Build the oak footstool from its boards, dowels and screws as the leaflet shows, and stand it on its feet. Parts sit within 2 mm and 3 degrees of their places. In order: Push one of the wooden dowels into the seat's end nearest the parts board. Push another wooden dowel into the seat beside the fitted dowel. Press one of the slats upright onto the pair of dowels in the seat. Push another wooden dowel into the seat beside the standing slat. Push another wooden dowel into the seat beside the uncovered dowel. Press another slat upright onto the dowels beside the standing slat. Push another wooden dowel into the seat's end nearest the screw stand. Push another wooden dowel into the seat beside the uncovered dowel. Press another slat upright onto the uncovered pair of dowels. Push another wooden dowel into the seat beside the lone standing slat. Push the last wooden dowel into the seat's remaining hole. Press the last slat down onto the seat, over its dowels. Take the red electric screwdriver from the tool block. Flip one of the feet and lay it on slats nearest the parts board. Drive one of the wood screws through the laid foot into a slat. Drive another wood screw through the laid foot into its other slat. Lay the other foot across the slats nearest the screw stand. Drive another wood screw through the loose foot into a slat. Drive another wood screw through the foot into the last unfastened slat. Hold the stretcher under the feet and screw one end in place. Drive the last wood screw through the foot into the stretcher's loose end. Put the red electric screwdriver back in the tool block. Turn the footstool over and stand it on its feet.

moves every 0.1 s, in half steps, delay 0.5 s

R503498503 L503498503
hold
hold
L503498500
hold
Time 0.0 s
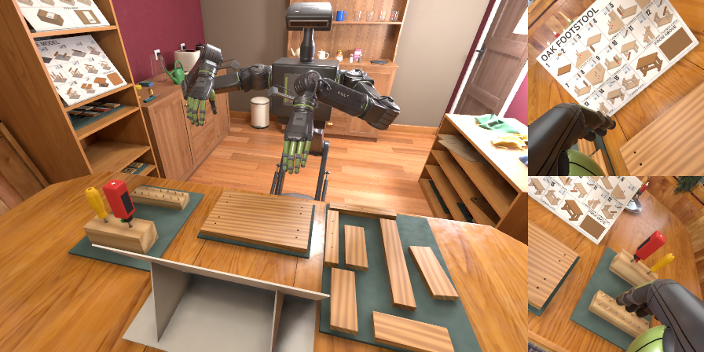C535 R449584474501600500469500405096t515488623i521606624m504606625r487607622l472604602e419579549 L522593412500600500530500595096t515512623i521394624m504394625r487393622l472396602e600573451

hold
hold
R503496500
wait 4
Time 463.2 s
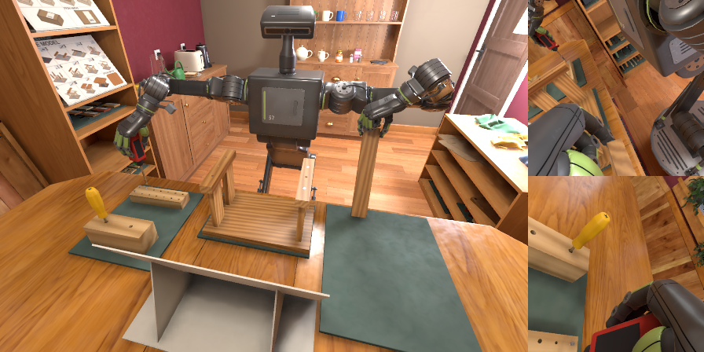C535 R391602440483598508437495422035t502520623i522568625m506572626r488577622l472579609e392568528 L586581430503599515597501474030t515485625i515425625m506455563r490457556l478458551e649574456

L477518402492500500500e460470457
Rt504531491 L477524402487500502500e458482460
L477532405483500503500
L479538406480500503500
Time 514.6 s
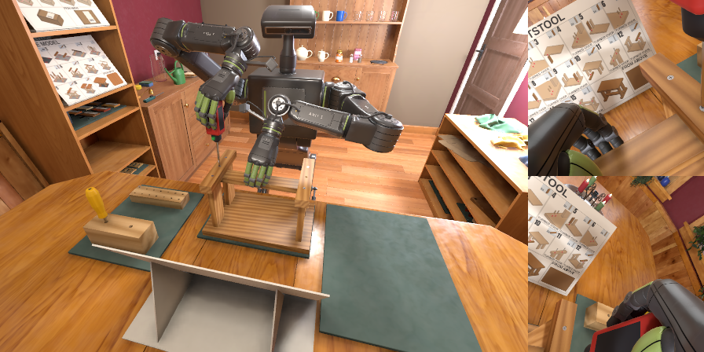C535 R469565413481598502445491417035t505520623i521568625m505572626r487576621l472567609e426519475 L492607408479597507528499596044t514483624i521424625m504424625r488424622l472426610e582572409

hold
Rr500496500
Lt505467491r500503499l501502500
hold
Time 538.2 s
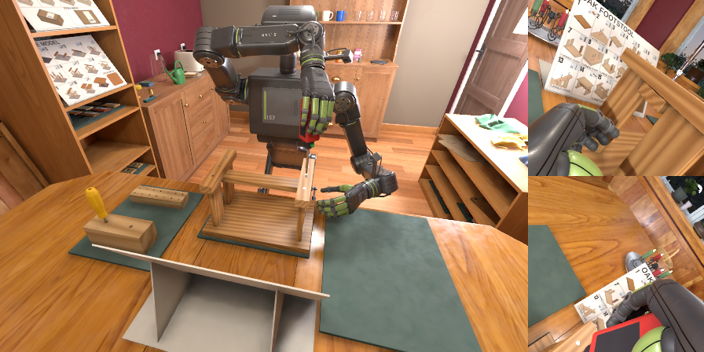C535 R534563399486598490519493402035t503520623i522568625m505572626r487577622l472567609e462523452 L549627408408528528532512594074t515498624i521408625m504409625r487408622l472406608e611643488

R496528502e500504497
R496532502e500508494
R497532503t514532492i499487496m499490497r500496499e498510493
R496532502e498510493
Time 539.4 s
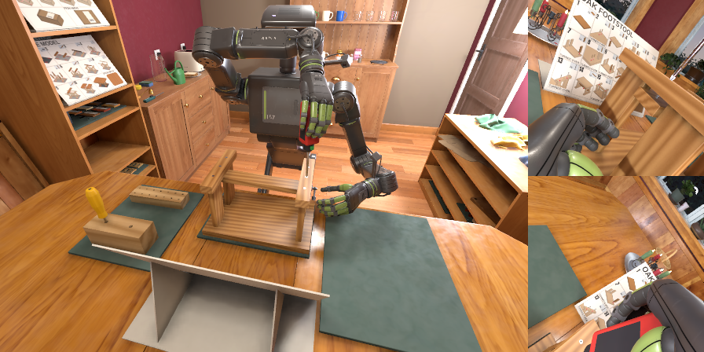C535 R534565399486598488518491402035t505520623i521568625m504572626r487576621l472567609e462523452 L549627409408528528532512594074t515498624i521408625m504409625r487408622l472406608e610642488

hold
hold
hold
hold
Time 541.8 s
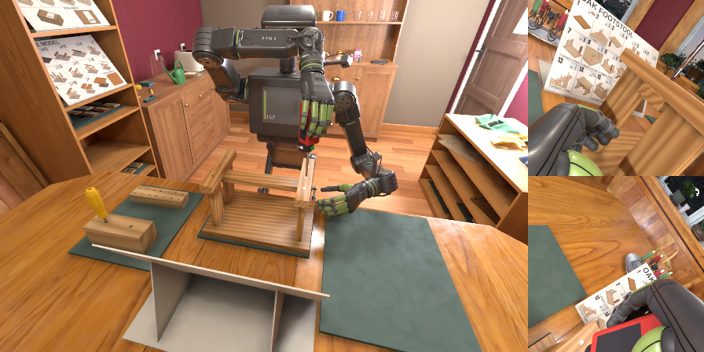C535 R534565399486598488520491402035t502520623i522567625m505573626r487578621l472567609e462523452 L549627408408528528532512594074t515498624i521408625m504409625r487408622l472406608e611642488

hold
hold
hold
hold
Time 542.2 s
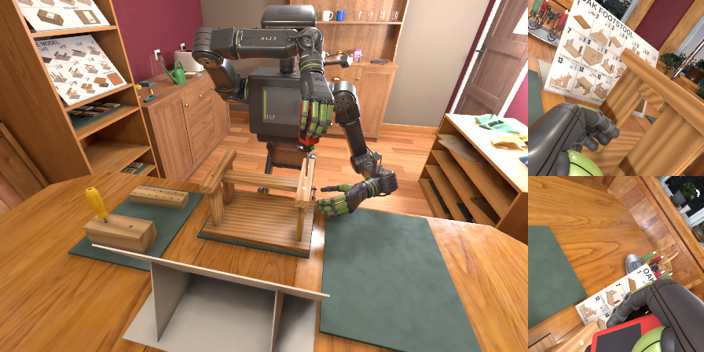C535 R534565399486598488520491402035t502520623i522567625m505573626r487578621l472567609e461523452 L549627408408528528532512594074t515498624i521408625m504409625r487408622l472406608e611642488

hold
hold
hold
hold
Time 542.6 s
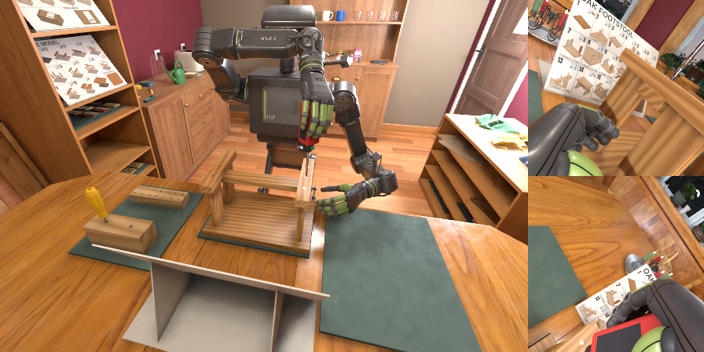C535 R534565399486598488520491402035t502520623i522567625m505573626r487578621l472567609e461523452 L549627408408528528532512594074t515498624i521408625m504409625r487408622l472406608e611642488

R496510499
R496490496
R497470494
R499458499501502499500t508532491i499485496
R497468503
R499486504t502531490i499482495l501500500
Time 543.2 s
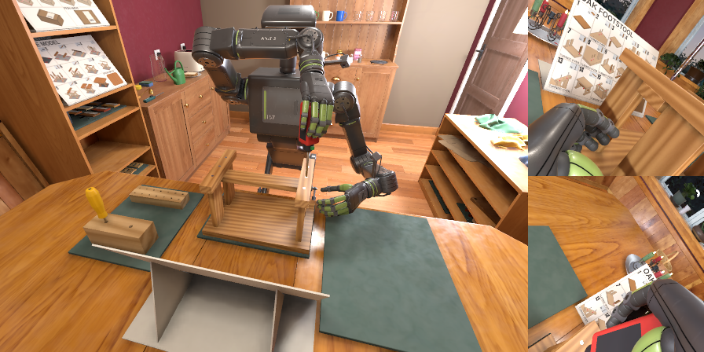C535 R534565399486598488520491402035t503520623i522568625m505573626r487578621l472567609e461523452 L549627408408528528532512594074t515498624i521408625m504409625r487408622l472406608e611643488

hold
Rt501531490r501498500
hold
R497496503
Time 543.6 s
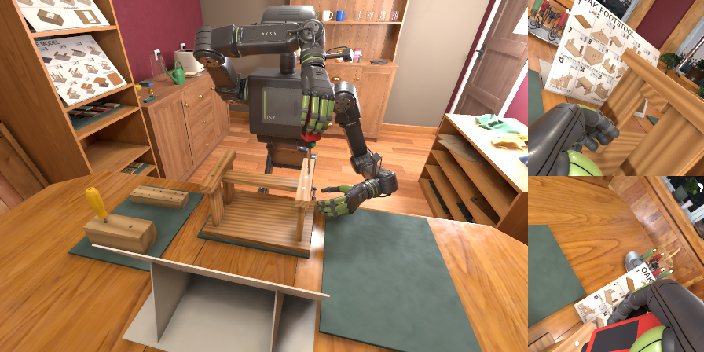C535 R534560398486599491519493402036t510520624i522570625m504572626r487575621l472567609e463522453 L549627408408528528532512594074t515498624i521408625m504409625r487408622l472406608e611643488

R482494508500504500500t502531490i499484495l501499500
R452488513500508500500e467488515
R424482519500514500500t501531490e446486523
R406480524500518500500e436488528
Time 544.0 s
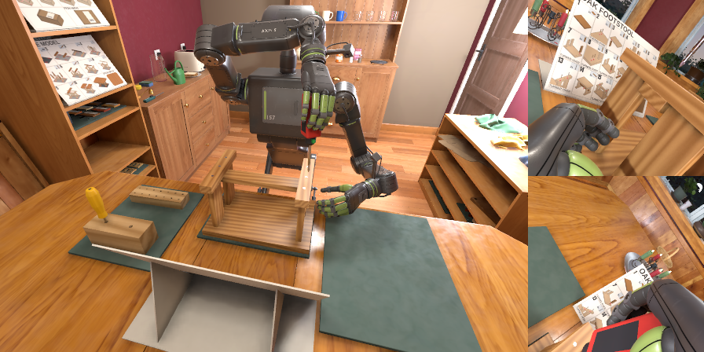C535 R534560398486599491518493402036t508520624i522570625m504573626r488575621l473567609e463522453 L549627408408528528532512594074t515498624i521408625m504409625r487408622l472406608e611642488

R399480526501520501500e432490532
R399480526501520501500e433492533
R403480524501518501500e435496538
R403480524501518501500e436498539
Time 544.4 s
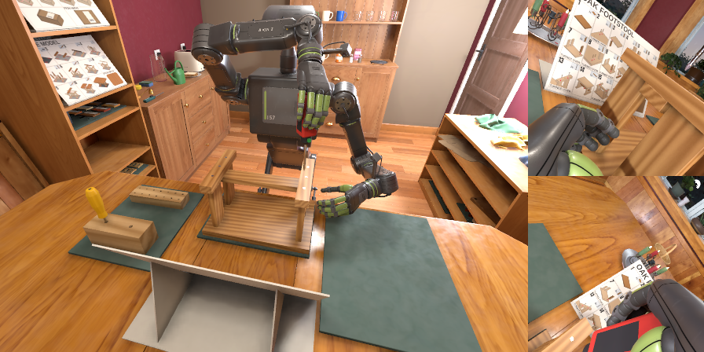C535 R527559400486599491514493401036t506520624i521569625m504573626r488576621l473566609e456520456 L549627408408528528532512594074t515498624i521408625m504409625r487408622l472406608e611643488

R400480524501520501500t502531491m501490497e438502540
R399478526501520501500e441504543
R399484526501520501500e442508544
R398488525501520501500e443512546
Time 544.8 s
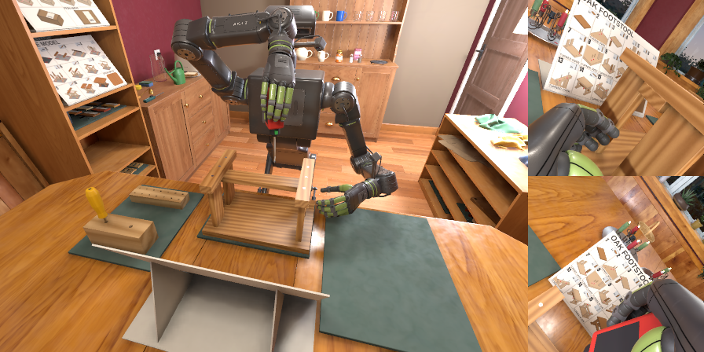C535 R505555405485599494499494400036t505520623i521569625m504573626r488576621l473566609e440519463 L549627408408528528532512594074t515498624i521408625m504409625r487408622l472406608e611643488

R400490524501520501500e446516546
R399494526501520501500t502530491l499500500e448520547
R400504524501518501500e449524546
R404520520501516501500e450532541
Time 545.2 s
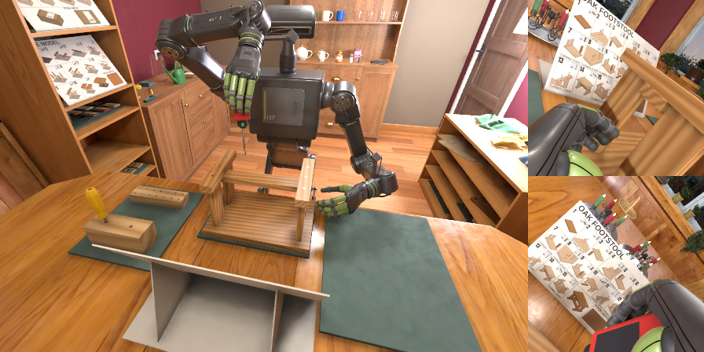C535 R484551410484599497485495401035t504520623i521569625m505573626r488576621l473566609e426520473 L549627408408528528532512594074t515498624i521408625m504409625r487408622l472406608e611643488

R409530500501512501500e456538533
R416532473501504501500e464540518
R419532452501496501500e472538507
R423530442499494501500e477536501
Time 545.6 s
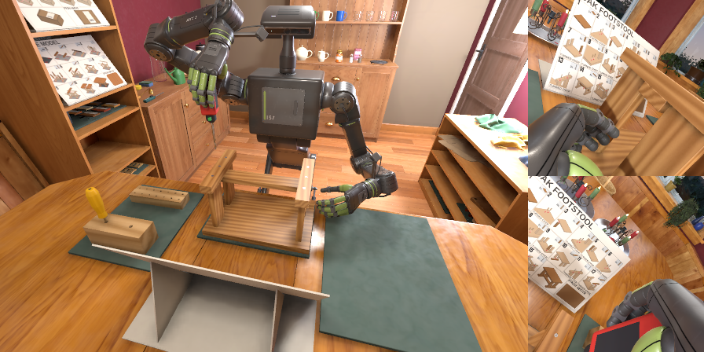C535 R461550415484599500470495405035t504520623i521568625m505572626r488577621l473566609e414525483 L549627408408528528532512594074t515498624i521408625m504409625r487408622l472406608e611643488

R424528437499492501500e484534496
R426526439499492501500e488530492
R424526440497492500500e491528489
R426526439497492500500e495522487
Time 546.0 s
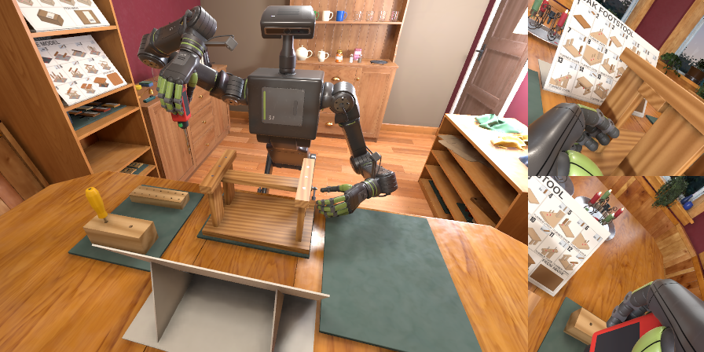C535 R442557413483599502464496407035t503520623i521568625m505572626r488577621l472566609e406533488 L549627408408528528532512594074t515498624i521408625m504409625r487408622l472406608e611643488

R429530441497492500500
R434536444499492501500
R448544456499494501500
R465554470497496500500
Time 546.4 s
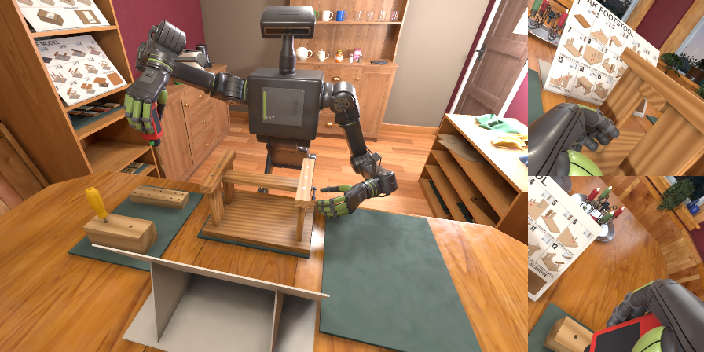C535 R424565400483599502470497405035t503520623i521568625m505572626r488577621l472566609e403540486 L549627408408528528532512594074t515498624i521408625m504409625r487408622l472406608e611643488

R478560482
R488560492
R497556497
R499552499e494516503
